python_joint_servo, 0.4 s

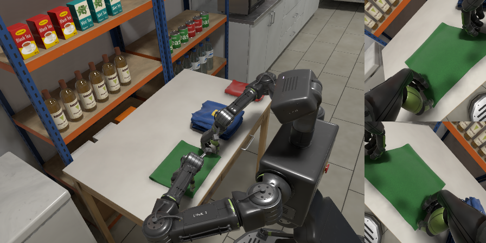R joints 85 41 -95 122 59 -76 71, 414 -102 867, -21 -5 -98, 95 22 -22, 28, tips 15 25 125, 21 68 125, 4 68 125, -12 69 122, -28 71 109. L joints 80 47 -91 127 55 -81 75, 400 130 865, -20 3 -98, -97 14 20, 29, tips 15 -25 124, 21 -68 125, 4 -69 125, -12 -69 121, -27 -71 109. Torso joints 377. Base. Camera -94 713 1872, 49 -59 -64, -82 -57 -10
right.servo_j([1.477, 0.724, -1.657, 2.121, 1.027, -1.331, 1.248])
right.gripper.move(0.028)
right.move_thumb(0.015, 0.025, 0.125)
right.move_index(0.021, 0.068, 0.125)
right.move_middle(0.004, 0.068, 0.125)
right.move_ring(-0.012, 0.069, 0.122)
right.move_little(-0.028, 0.071, 0.109)
left.servo_j([1.395, 0.816, -1.584, 2.211, 0.961, -1.407, 1.300])
left.gripper.move(0.029)
left.move_thumb(0.015, -0.025, 0.124)
left.move_index(0.021, -0.068, 0.125)
left.move_middle(0.004, -0.069, 0.125)
left.move_ring(-0.012, -0.069, 0.121)
left.move_little(-0.027, -0.071, 0.109)
torso.move(0.377)
base.move(0.000, 0.000, 0.000)

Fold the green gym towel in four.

right.servo_j([1.488, 0.727, -1.647, 2.132, 1.043, -1.344, 1.249])
right.move_thumb(0.015, 0.025, 0.124)
right.move_middle(0.004, 0.069, 0.125)
left.servo_j([1.408, 0.819, -1.571, 2.221, 0.981, -1.421, 1.300])
left.move_middle(0.005, -0.068, 0.125)
left.move_ring(-0.013, -0.069, 0.121)
left.move_little(-0.028, -0.071, 0.109)
